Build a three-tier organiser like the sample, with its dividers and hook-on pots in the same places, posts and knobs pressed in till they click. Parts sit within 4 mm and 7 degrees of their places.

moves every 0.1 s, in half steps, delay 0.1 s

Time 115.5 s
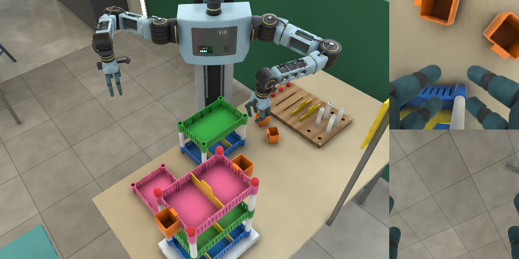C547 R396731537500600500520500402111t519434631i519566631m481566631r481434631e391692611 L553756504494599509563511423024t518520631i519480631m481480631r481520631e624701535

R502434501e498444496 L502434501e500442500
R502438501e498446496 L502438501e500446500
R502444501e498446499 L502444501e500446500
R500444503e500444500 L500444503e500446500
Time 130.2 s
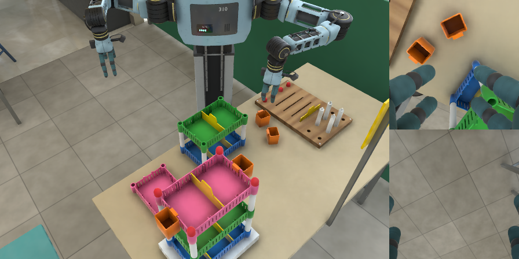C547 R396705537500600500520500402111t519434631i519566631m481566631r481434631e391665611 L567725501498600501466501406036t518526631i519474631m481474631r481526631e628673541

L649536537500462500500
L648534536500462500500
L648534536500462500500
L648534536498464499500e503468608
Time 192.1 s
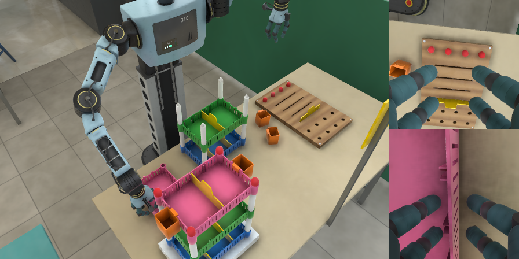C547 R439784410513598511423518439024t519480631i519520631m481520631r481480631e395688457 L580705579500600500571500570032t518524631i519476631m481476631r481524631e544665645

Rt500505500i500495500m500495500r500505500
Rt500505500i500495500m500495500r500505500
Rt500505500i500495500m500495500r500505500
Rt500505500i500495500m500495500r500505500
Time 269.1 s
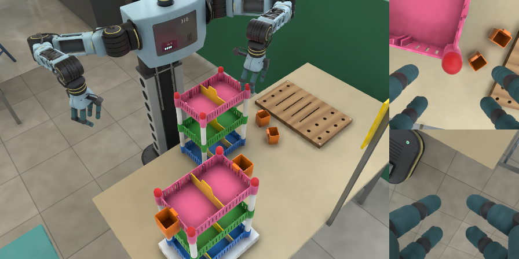C547 R393705455500600500460501408023t519480631i519520631m481520631r481480631e347666513 L543699490500600502557499582069t518544631i519458632m481464632r481536632e577658557

L615500521509440521500e520508556
L633544526508430525500e522526561
L631586527506432524500r500501500e521544562
L617612526503440521500e515548554
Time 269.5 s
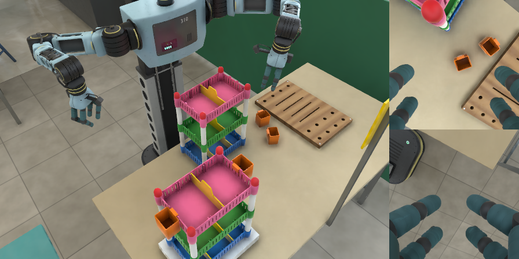C547 R393705455500600500460501408023t519480631i519520631m481520631r481480631e347666513 L562699493485599504524500597077t518547631i519454631m481453631r481547631e580659564

L591632519501452514500
L566648514499464510500
L542656509499478504500
L523662507497488503500
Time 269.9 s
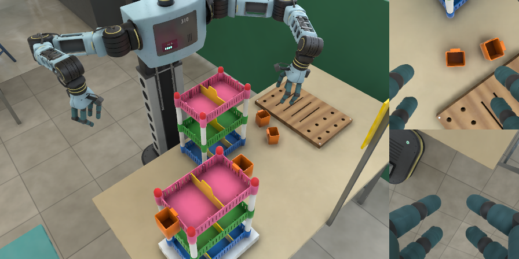C547 R394705455500600500460500408023t519480631i519520631m481520631r481480631e347667513 L577718496475597500498499600077t518547631i519454631m481453631r481547631e582667572

L509666505497494500500e493554489
L502664504e490552481
L497650503
L497630503
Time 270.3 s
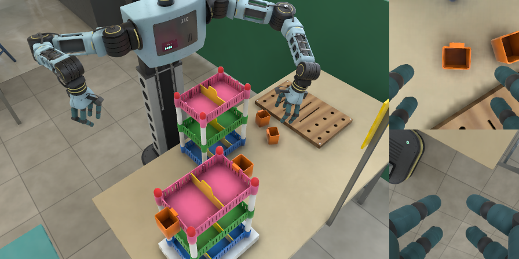C547 R393705455500600500460500408023t519480631i519520631m481520631r481480631e347666513 L580750496473596499492499600077t518547631i519453631m481453631r481547631e581677571

L496600502
L496572502
L497540500
L499518502
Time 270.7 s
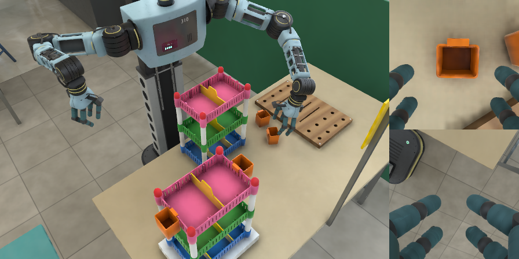C547 R393705455500600500460500408023t519480631i519520631m481520631r481480631e347666513 L580767497474596498492500600077t518547631i519453631m481453631r481547631e578685567

hold
L499500502
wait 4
L497498500
hold
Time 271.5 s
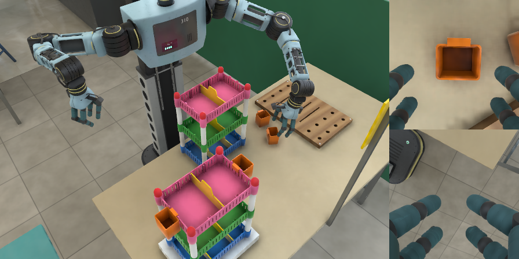C547 R393705455500600500460500408023t519480631i519520631m481520631r481480631e347666513 L580768496474597498492500600077t518547631i519453631m481453631r481547631e578686567

hold
hold
L498514506500502500500
L497530510
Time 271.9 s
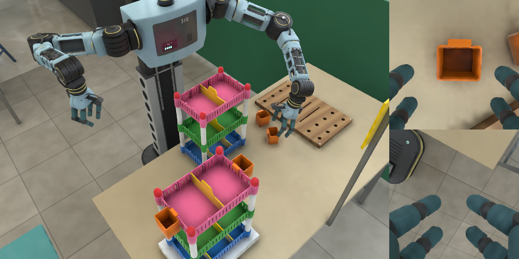C547 R393705455500600500460500408023t519480631i519520631m481520631r481480631e347666513 L579768496474597498492500600077t518547631i519453631m481453631r481547631e578686567

L497542510
L498546509500502500500
L499544504
L500538503
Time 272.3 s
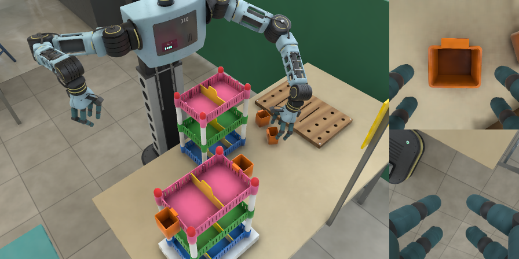C547 R393705455500600500460500408023t519480631i519520631m481520631r481480631e347666513 L579775497474597498494500600077t518547631i519453631m481453631r481547631e577689566

L500524503
L499510502
hold
hold
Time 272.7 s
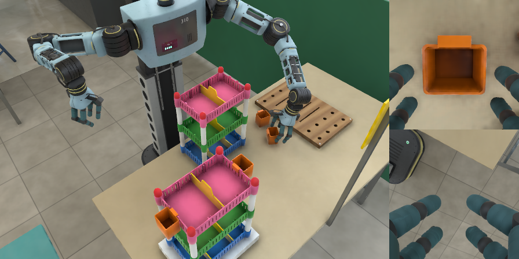C547 R393705455500600500460500408023t519480631i519520631m481520631r481480631e347666513 L579779497474597498494500600077t518547631i519453631m481453631r481547631e575691564

hold
Lt501488500i500511500m500513500r500488500
hold
Lt500488500i500511500m500512500r500488500
Li500511500m500510500r500489500
Lt500495500i500505500m500505500r500495500
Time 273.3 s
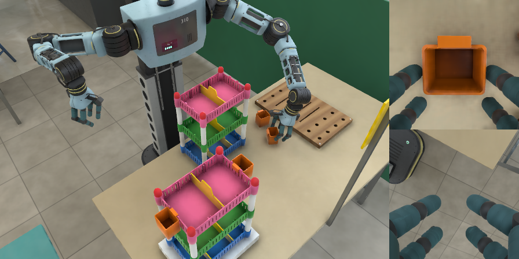C547 R393705455500600500460500408023t519480631i519520631m481520631r481480631e347666513 L579779497474597498494500600055t519535631i519463631m481464631r481536631e575691564

Lt500501500i500499500m500505500r500495500
Lt500496499i500505499m500504499r500496499
Lt500491498i500515497m500511497r500488497
Lt500486497i500522495m500517495r500482495
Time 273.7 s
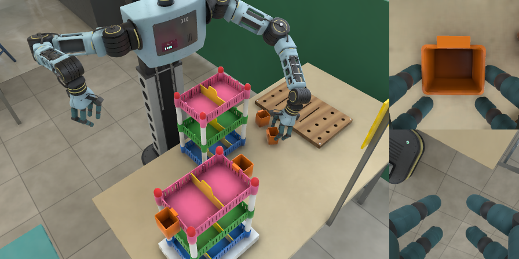C547 R393705455500600500460500408023t519480631i519520631m481520631r481480631e347666513 L579779498474597498494500600053t518534631i519464632m481471631r481529631e575691564

Li500523495m500516496
Lt500484497i500524494m500512497r500488497
Lm500506499r500494499
hold
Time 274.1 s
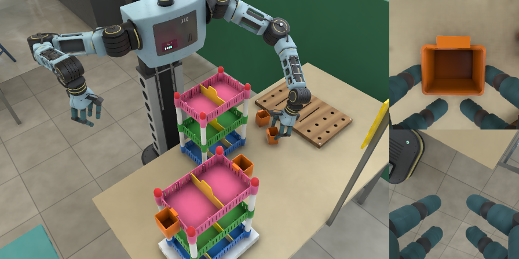C547 R393705455500600500460500408023t519480631i519520631m481520631r481480631e347666513 L579779498474597498494500600050t518532630i519466631m481488627r481513627e575691564

Lt500487498i500522496m500498501r500502501
Lt500489499i500518497m500495502r500505502
Lt500491499i500516497m500493502r500507502
L499486502t500492499i500514498m500493502r500508502
L499460502m500494502
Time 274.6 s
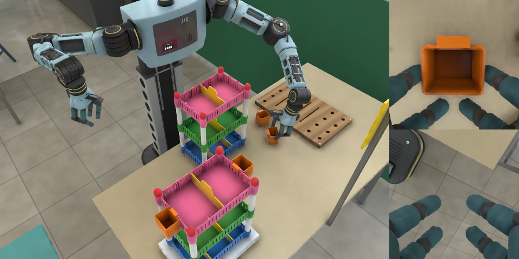C547 R393705455500600500460500408023t519480631i519520631m481520631r481480631e347666513 L579779498474597498494500600050t518532631i519465631m481486628r481514628e575691564

L493424505500496500500t500489498i500518497m500501500r500499500e521460528
L479388509500490500500t500486497i500523495m500507498r500493498e528442544
L460366519500484500500t500485497i500524494m500509497r500492497
L443356528500476500500i500524495m500506498
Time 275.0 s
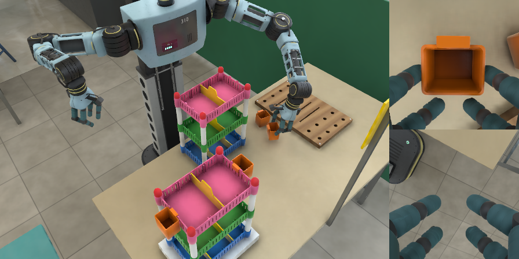C547 R393705455500600500460501408023t519480631i519520631m481520631r481480631e347666513 L578768498475597498492500600050t518532631i519465631m481484628r481516628e578685569

L430356533502470501500t500487498i500521496m500500499r500499500
L423358535500468503500t500489499i500518497m500495502r500504502
L422360536500468503500t500491498i500516497m500493502r500507502
L421360535500468503500t500492499i500514498m500493502r500507502
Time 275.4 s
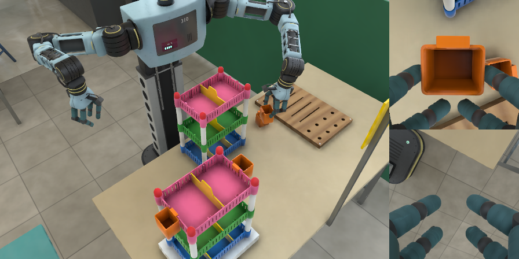C547 R393705455500600500460501408023t519480631i519520631m481520631r481480631e347666513 L567744502476597493476501597050t518532631i519465631m481488627r481512627e582676581

L421360535502466504500e502456541
L421360535502466504500t500489498i500518497m500501500r500499500e501456530
L421360535503466503500t500485497i500523495m500507498r500493498e499454520
L422360536502468501500i500524494m500508497r500492497e500460513
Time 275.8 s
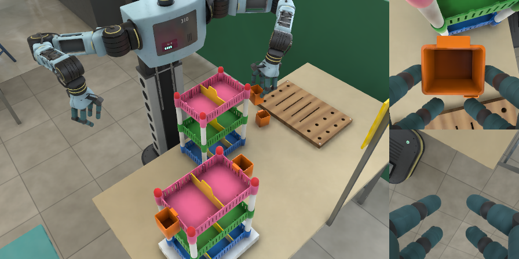C547 R393705455500600500460501408023t519480631i519520631m481520631r481480631e347666513 L554720508477597488457501590051t518532631i519465631m481482629r481518629e582668590

L426368535502470501500i500524495m500506498e500464503
L433384533500472503500t500487498i500521496m500501500r500499500e496462492
L447416526500478503500t500489498i500518497m500496502r500504502e498472490
L465456517500486503500t500490498i500516497m500493502r500507502
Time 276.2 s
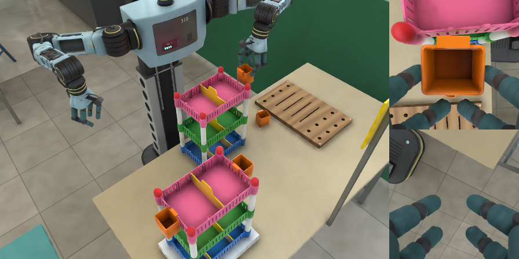C547 R393705455500600500460501408023t519480631i519520631m481520631r481480631e347666513 L541697514480597484441501581050t518532631i519466631m481489626r481511626e582661591

L479488509t500492499i500514498m500493502r500507502
Li500513498m500494501r500506501
Lt500489498i500518497m500501500r500499500
L500500503502500501500t500486497i500523495m500507498r500493498
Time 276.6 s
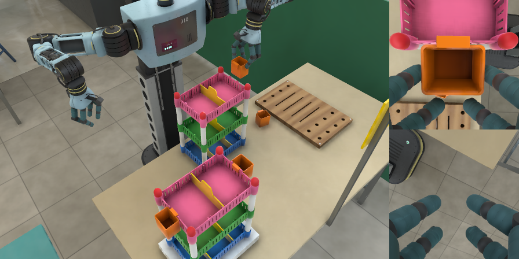C547 R393705455500600500460501408023t519480631i519520631m481520631r481480631e347667513 L536692516480597483436500577051t518532631i519465631m481482629r481518629e582659590

Lt500485497i500524494m500509497r500491497
Li500524495m500506498r500494498
L499506504499500502500t500487498i500521496m500501500r500499500
L499522504495498503500t500489498i500518497m500495502r500505502
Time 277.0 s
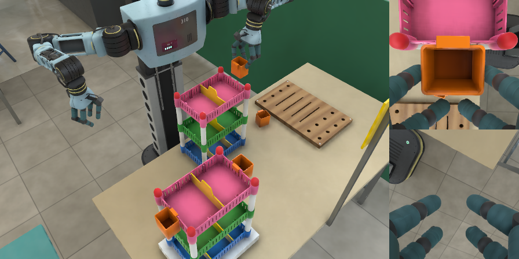C547 R393705455500600500460500408023t519480631i519520631m481520631r481480631e347666513 L536692516480597484436500577050t518532631i519465631m481489627r481511627e582659590

L500536506493498505500t500491498i500516497m500493502r500507502
L502542504t500492499i500514498m500493502r500507502
L499544502i500513498m500495501r500505501
L494542498t500489498i500519496m500501499r500499499
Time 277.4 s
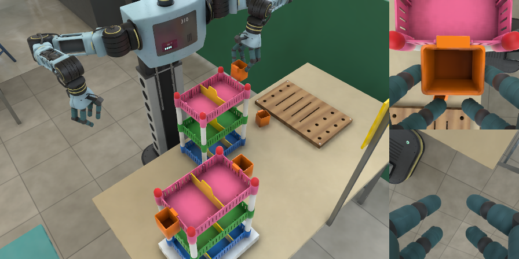C547 R393705455500600500460501408023t519480631i519520631m481520631r481480631e347666513 L537697516478596481435500576051t518532631i519465631m481484628r481517628e582662593

L491544495t500486497i500523495m500507498r500493498
L493542496t500485497i500524494m500508497r500492497
L494542498
L497540503t500486497i500523495m500502499r500498499
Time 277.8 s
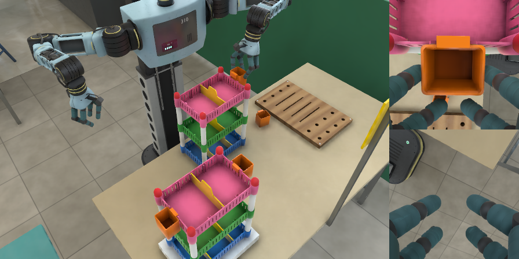C547 R393705455500600500460501408023t519480631i519520631m481520631r481480631e347666513 L535705515478596481435500576050t518532631i519466631m481487627r481513627e582664593

L499530502t500488498i500520496m500498501r500502501
L500518503t500489498i500518497m500495502r500505502
Lt500490498i500517497m500494502r500505502
Lt500490499i500516498r500504502
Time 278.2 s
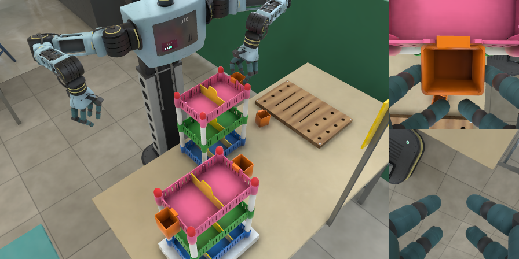C547 R393705455500600500460500408023t519480631i519520631m481520631r481480631e347666513 L535711515478596481435500576050t518532631i519465631m481487627r481513627e582666593

Lt500489498i500518496m500499500r500501500
Lt500487498i500522496m500504499r500497499
Lt500493499i500511498m500502499r500498499
L500498503t500501500i500499500m500499500r500501500
Lt500502500i500498500m500496501r500504501
Lt500504500i500496500m500494501r500506501
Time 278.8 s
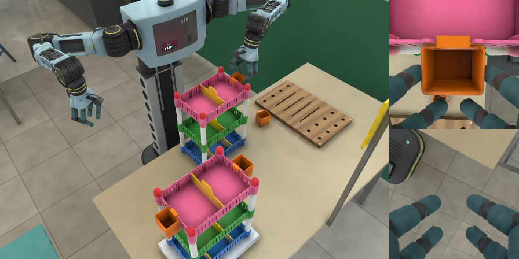C547 R393705455500600500460500408023t519480631i519520631m481520631r481480631e347666513 L535711515478596481435500576052t518533631i519464631m481486627r481514628e582666593

Lt500510500i500490500m500481502r500518502
Lt500516500i500484500m500473503r500527503
Lt500510500i500490500m500476502r500524502
Lt500504500i500498500r500516501
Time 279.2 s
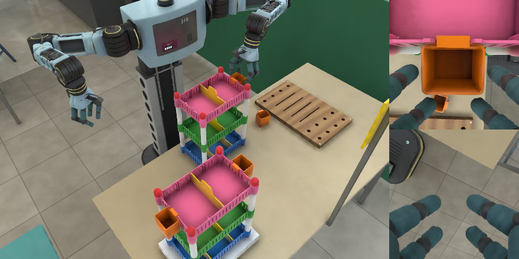C547 R393705455500600500460500408023t519480631i519520631m481520631r481480631e347666513 L535711515478596481435500576072t518543631i519455631m481469630r481530630e582666593

Lm500492500r500508500
hold
L499498502r500502500
L499496502
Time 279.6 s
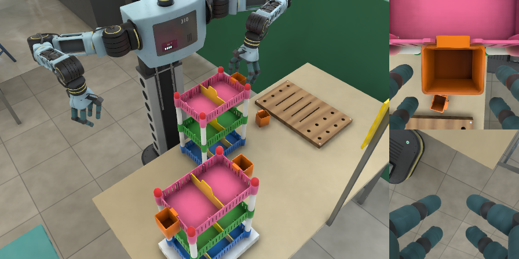C547 R393705455500600500460500408023t519480631i519520631m481520631r481480631e347666513 L535711515478596481435500576079t518547631i519453631m481454631r481546631e582666593

L499484502
L500462503
L502432510501492498500
L510402522504478495500
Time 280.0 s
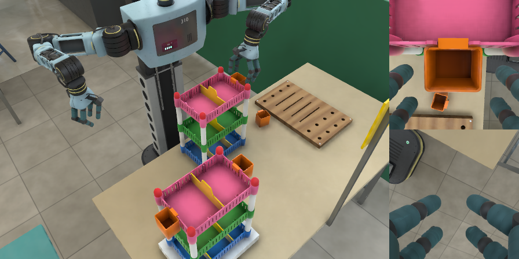C547 R393705455500600500460500408023t519480631i519520631m481520631r481480631e347666513 L535707515478596481435500576078t518547631i519453631m481453631r481546631e582665593

L520418541508454494500
L535470564513428490500
L552528572519408490500
L565566565523396491500
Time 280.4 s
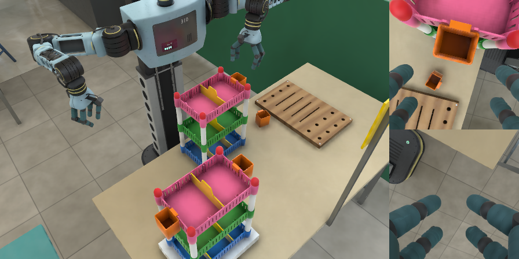C547 R393705455500600500460501408023t519480631i519520631m481520631r481480631e347666513 L539695520486597480419500559078t518547631i519453631m481453631r481546631e581661597

L576586546526394494500
L584596524527394496500
L584608506524406499500e500518500
L572624498517424501500e503520490
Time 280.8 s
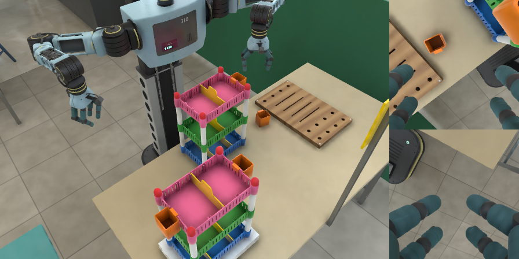C547 R393705455500600500460500408023t519480631i519520631m481520631r481480631e347667513 L553711529500600492400499493078t518547631i519453631m481453631r481546631e579665605

L554640498513446500500e504522485
L534648500507464501500e504526483
L520650501503478500500
L509650502
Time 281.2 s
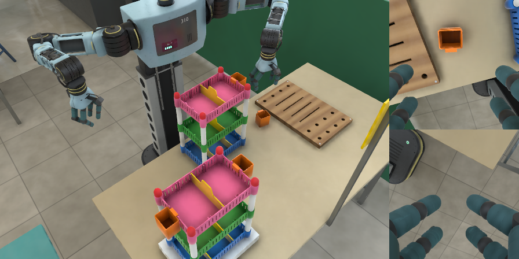C547 R393705455500600500460500408023t519480631i519520631m481520631r481480631e347666513 L562734528499600500408499462078t518547631i519453631m481453631r481546631e580668603

L503642503
L499628504
L499604504
L497578503
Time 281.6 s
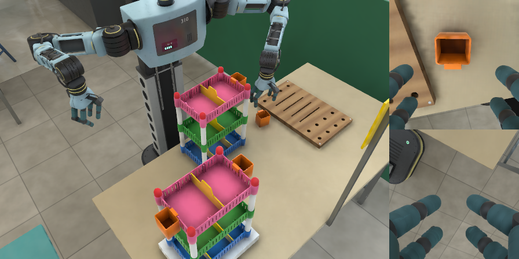C547 R393705455500600500460500408023t519480631i519520631m481520631r481480631e347666513 L563758528499600500409500459078t518547631i519453631m481453631r481546631e580674598

L497550503
hold
hold
L500500503500500500500
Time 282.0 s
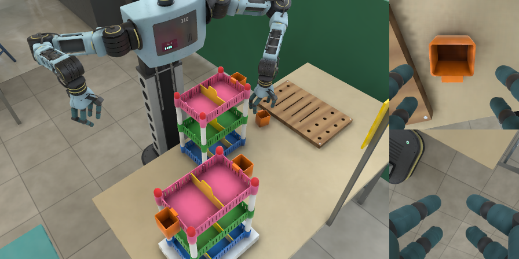C547 R393705455500600500460500408023t519480631i519520631m481520631r481480631e347666513 L563767528500600500409500459078t518547631i519453631m481453631r481546631e581678595

L500500503
hold
L499508504
L498520512
L497534516500498500500
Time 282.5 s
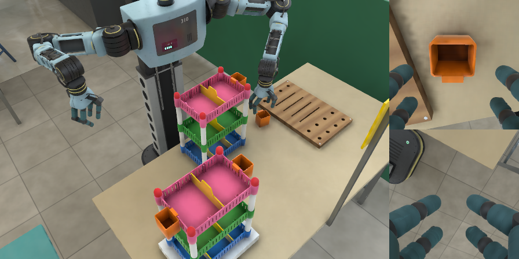C547 R393705455500600500460500408023t519480631i519520631m481520631r481480631e347666513 L563767529500600500409500459078t518547631i519453631m481453631r481546631e581678595

L497544513
L498546509e500512484
L499542504e501508483
L502530501
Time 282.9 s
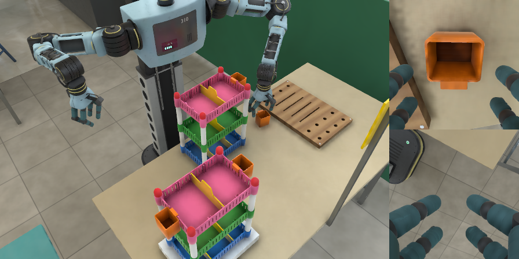C547 R393705455500600500460500408023t519480631i519520631m481520631r481480631e347666513 L563775531499600500409500458078t518547631i519453631m481453631r481546631e580680594

hold
L499506502
hold
hold
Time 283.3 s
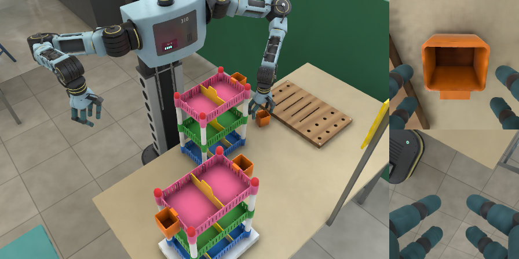C547 R393705455500600500460500408023t519480631i519520631m481520631r481480631e347666513 L563778531500600500409500458078t518547631i519453631m481453631r481546631e580681592

hold
Lt500488500i500511500m500512500r500488500
hold
Lt500488500i500511500m500512500r500489500
Lt500490500i500511500m500511500r500489500
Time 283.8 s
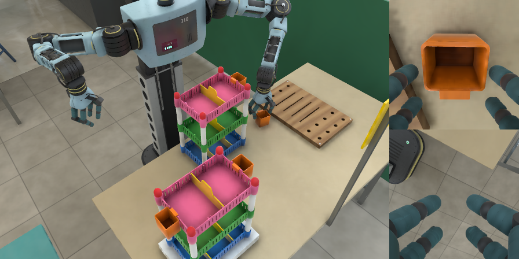C547 R393705455500600500460500408023t519480631i519520631m481520631r481480631e347666513 L563778531500600500409500458062t518539631i519460632m481461631r481539631e580681592

Lt500495500i500505500m500505500r500495500
Lt500501500i500499500m500505500r500495500
Lt500496499i500506499m500504499r500496499
Lt500491498i500515497m500511497r500488497
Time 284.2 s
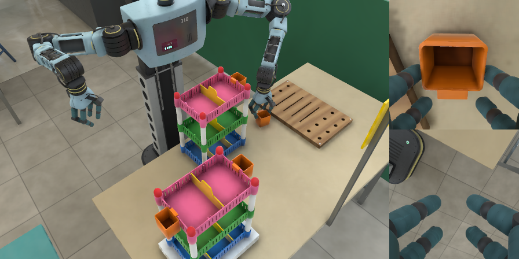C547 R393705455500600500460500408023t519480631i519520631m481520631r481480631e347666513 L563778531500600500409500458053t518534631i519464632m481469631r481531631e580681592

Lt500485497i500522495m500518495r500482495
Li500522495
Lt500484497i500524495m500512497r500488497
Lm500506499r500494499
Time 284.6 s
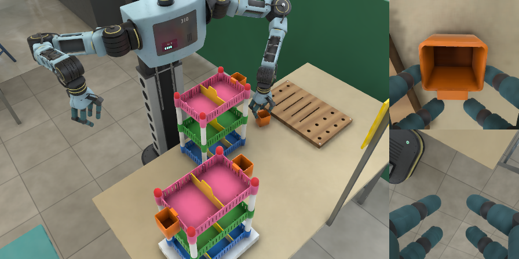C547 R393705455500600500460500408023t519480631i519520631m481520631r481480631e347666513 L563778531500600500409500458050t518532631i519465631m481485627r481515628e580681592

Lt500485497i500523495m500502500r500498500
Lt500487497i500520496m500497501r500503501
Lt500490498i500517497m500493502r500507502
Lt500491499i500514498m500491503r500509503
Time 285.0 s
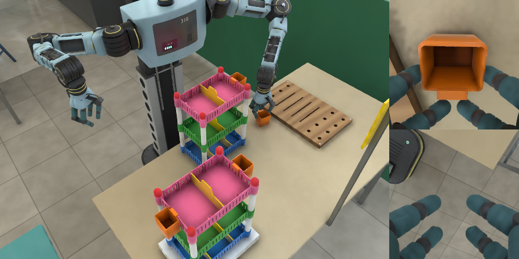C547 R393705455500600500460500408023t519480631i519520631m481520631r481480631e347666513 L563778531500600500409500458050t518532631i519465631m481489626r481511627e580681592

L499484502t500492499i500512498m500492502r500508502
L499460502t500490499i500516498m500498501r500502501
L499422502t500486497i500521496m500506498r500494498
L500386503t500485497i500524495m500509497r500491497
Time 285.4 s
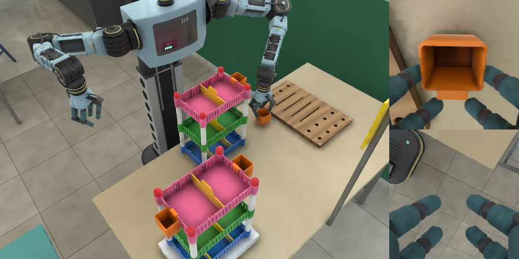C547 R394705455500600500460500408023t519480631i519520631m481520631r481480631e347666513 L563774531500600500409500458051t518532631i519465631m481481629r481518629e580680593

L500356503
L499342502t500487497i500522495m500502499r500498499
L499338502t500489498i500519496m500497501r500503501
L500338500t500490498i500516497m500494502r500506502
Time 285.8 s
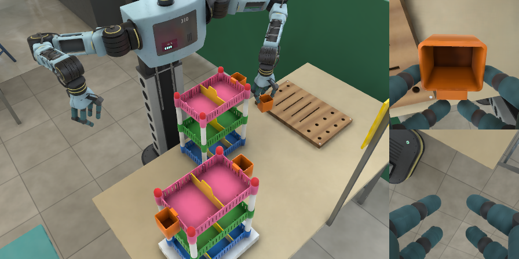C547 R393705455500600500460500408023t519480631i519520631m481520631r481480631e347666513 L563753531500600499409500458050t518531631i519465631m481489626r481511627e580673601

L499338502t500492499i500515498m500493503r500507502
L499336502m500495502
L493336496503504500500t500490498i500519497m500501500r500500499
L483338489503508500500t500487498i500521496m500504499r500496499e509466471
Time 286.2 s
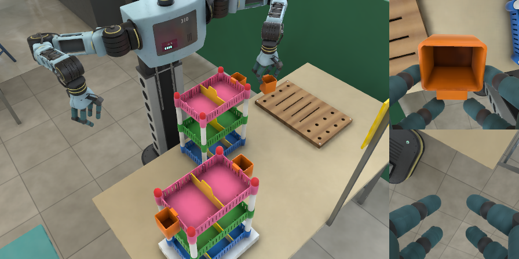C547 R393705455500600500460500408023t519480631i519520631m481520631r481480631e347666513 L563721530500600499409500458051t518532631i519465631m481482629r481518629e579667606

L464348475502516501500t500486497i500523495m500506497r500494498e515458442
L442360457502526501500m500505498
L418384439502538501500t500487498i500521496m500502500r500498500
L397412424502548501500t500488498i500519496m500498501r500502501
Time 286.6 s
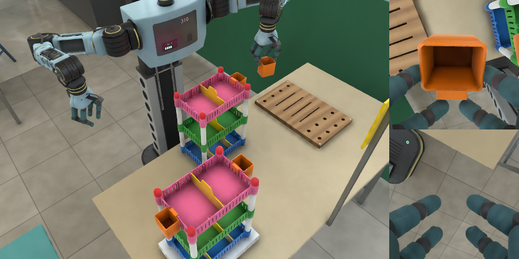C547 R394705455500600500460500408023t519480631i519520631m481520631r481480631e347666513 L556696525500600500405500468050t518531631i519465631m481488627r481513627e581661598

L380440412500554500500t500490498i500518497m500496501r500504501
L373460406500556500500t500491499i500515498m500494502r500506502
L368474405500558500500t500492499i500514498m500494502r500506502
L367480403500560503500t500490498i500517497m500498500r500501500e444456353
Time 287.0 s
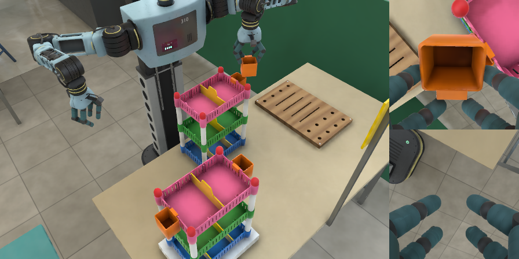C547 R393705455500600500460500408023t519480631i519520631m481520631r481480631e347666513 L537685510501600501400501499051t518532631i519465631m481483629r481517628e581653572

L367482403499560502500t500488498i500519496m500503499r500497499e428448366
L367482403497560503500t500487498i500521496m500506498r500494498e413452374
L367482403497560503500t500486497i500523495m500506498r500494498
L367480403497560503500t500487497i500521496m500503499r500497499
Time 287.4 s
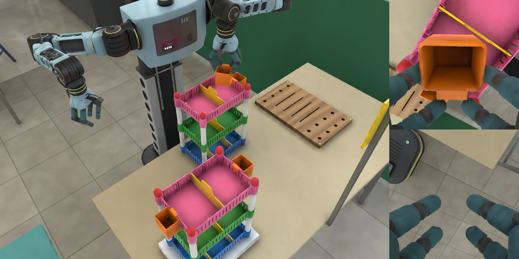C547 R393705455500600500460500408023t519480631i519520631m481520631r481480631e347666513 L517683495501600501405500530050t518531631i519465631m481484628r481515628e569645547

L370482403499560502500t500488497i500519496m500499500r500501500
L371486404497560500500t500490498i500517497m500496501r500504501
L385506416496552502500t500491499i500515498m500494502r500506502
L408538435496542502500i500516498m500496502r500504502
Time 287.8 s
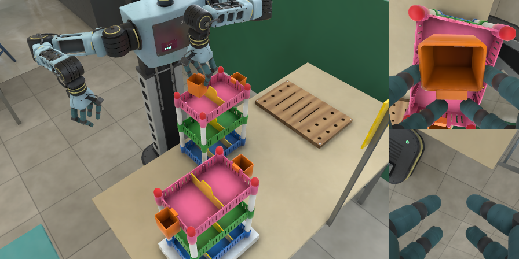C547 R393705455500600500460500408023t519480631i519520631m481520631r481480631e347666513 L492679476501600502424499565050t518531631i519465631m481485628r481515628e548643528

L441560461496526502500t500489498i500520496m500501500r500499500e445524466
L471564481496514502500t500487498i500521496m500504499r500496499e476522482
L491548495
L497526500499502502500t500488498i500520496m500502499r500498499
